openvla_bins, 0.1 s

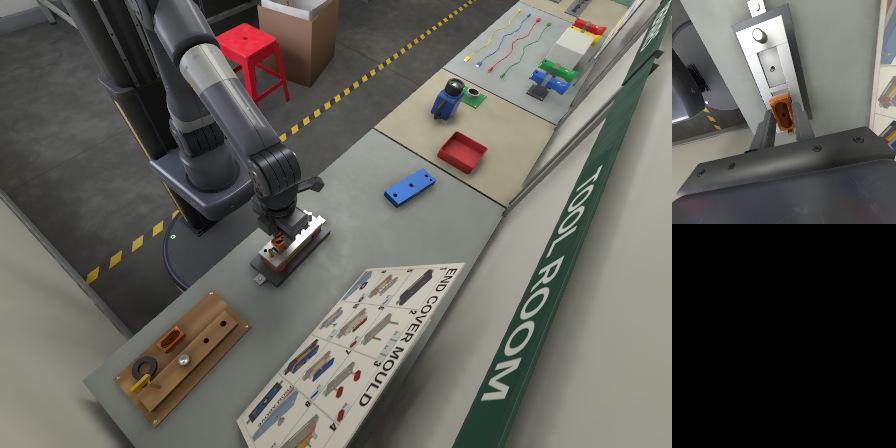R -120 28 697, -9 52 85, 78 57 -26, 26. Base. Camera 721, 9 -52 -85

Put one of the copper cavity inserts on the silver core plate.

127 129 130 128 128 128 0 128 128 128
